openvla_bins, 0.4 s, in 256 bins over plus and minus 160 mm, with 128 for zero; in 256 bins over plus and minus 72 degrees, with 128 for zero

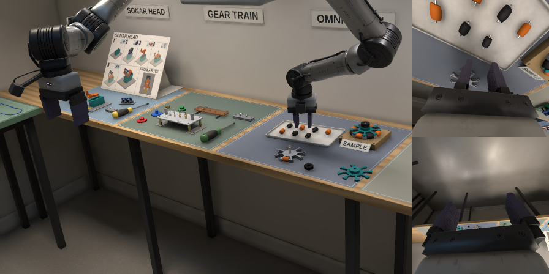R -325 -50 1215, 11 91 39, -78 -16 60, 94. L 339 -49 1806, 14 89 44, 95 1 -32, 34. Base. Camera 1600, -11 -91 -39

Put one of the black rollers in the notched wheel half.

128 128 128 128 128 128 255 140 123 146 126 147 139 92 128 128 128
